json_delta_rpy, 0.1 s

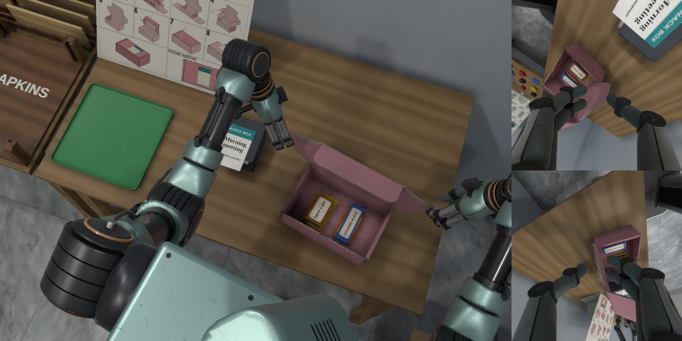R 522 -196 229, 1 38 -93, -96 27 10, 28, tips 0 -23 146, 12 22 147, -12 22 147. L 525 174 220, -5 -39 -92, 78 56 -28, 28, tips 0 23 145, 12 -22 147, -12 -22 147. Base. Camera 54 5 1279, 32 16 -93, 45 -89 0

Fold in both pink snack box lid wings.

{"left": {"position": {"x": 7.6, "y": -0.2, "z": 2.8}, "rotation": {"roll": 0.3, "pitch": -3.5, "yaw": -8.3}}}
